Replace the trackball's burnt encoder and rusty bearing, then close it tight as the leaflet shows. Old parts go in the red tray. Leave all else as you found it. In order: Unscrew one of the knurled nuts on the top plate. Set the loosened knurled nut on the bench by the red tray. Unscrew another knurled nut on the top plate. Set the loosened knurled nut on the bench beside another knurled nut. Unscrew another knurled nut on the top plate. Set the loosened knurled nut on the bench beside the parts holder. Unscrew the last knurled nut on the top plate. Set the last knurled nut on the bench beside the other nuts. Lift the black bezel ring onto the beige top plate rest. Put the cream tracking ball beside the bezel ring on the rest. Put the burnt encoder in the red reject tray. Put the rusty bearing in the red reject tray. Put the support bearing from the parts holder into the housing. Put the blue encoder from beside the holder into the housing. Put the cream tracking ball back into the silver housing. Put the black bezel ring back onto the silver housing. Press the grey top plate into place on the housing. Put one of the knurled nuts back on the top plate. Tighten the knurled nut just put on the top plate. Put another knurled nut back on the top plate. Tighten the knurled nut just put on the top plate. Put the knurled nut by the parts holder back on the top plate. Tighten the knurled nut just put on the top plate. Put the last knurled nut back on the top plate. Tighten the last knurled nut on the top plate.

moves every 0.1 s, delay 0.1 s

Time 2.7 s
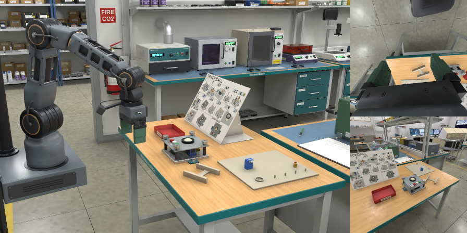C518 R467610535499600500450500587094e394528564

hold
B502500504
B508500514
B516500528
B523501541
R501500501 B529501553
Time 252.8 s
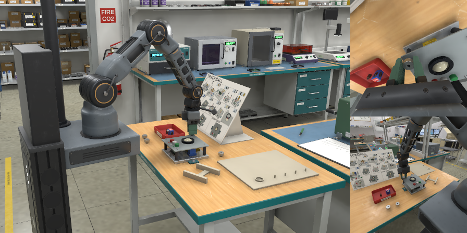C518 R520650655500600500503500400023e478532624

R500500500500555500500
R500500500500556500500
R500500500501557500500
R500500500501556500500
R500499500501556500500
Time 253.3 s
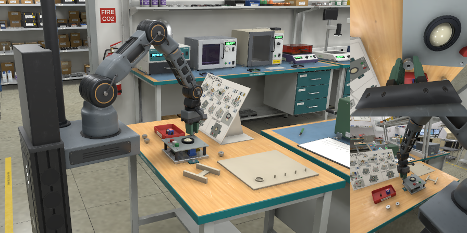C518 R520650655500600500415500447023e478532624

R500499500501557500500
R500499500501556500500
R500499500501556500500
R500499500501556500500
R500499500501556501500
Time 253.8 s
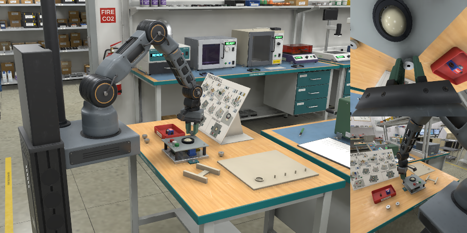C518 R520650655501600500412501547023e478532624

R500499500501556501500
R500499499500557500500
R500499500500556500500
R500499500501556500500
R500499500501556500500
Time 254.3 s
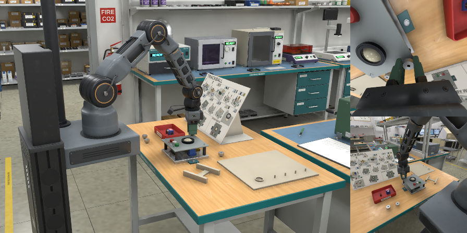C518 R520650655500600499498501600023e478532624

R500499500501556500500
R500499500501556500500
R500499500501556500500
R500499500501557500500
R500499500501556500500
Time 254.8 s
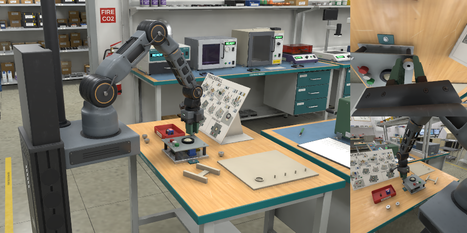C518 R520650655500600499586501551023e478532624

R500499500501556500500
R500499500501556500500
R500499500501553500510
R500499500500533500509
R500499500500512500500
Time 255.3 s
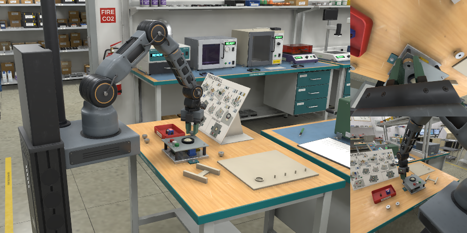C518 R520650655500600500588500453023e478532624

hold
hold
hold
hold
hold
R500500500500476500500
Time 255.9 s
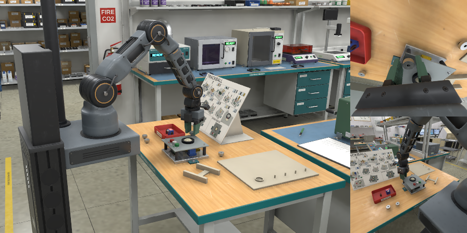C518 R520650655500600500583500444032e478532624

R500500500500452500500
R500500500500443500500
R500500499500441500500
R500500499500442500500
R500500500500442500500
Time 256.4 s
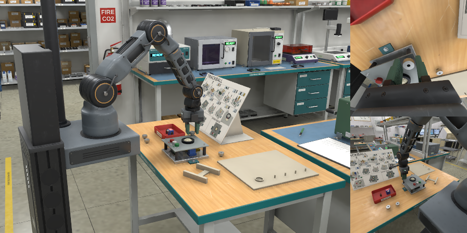C518 R520650654500600500598500518032e478532624

R500500500500442499500
R500500500500441499500
R500499500499441500500
R500499500499442500500
R500500500500442500500
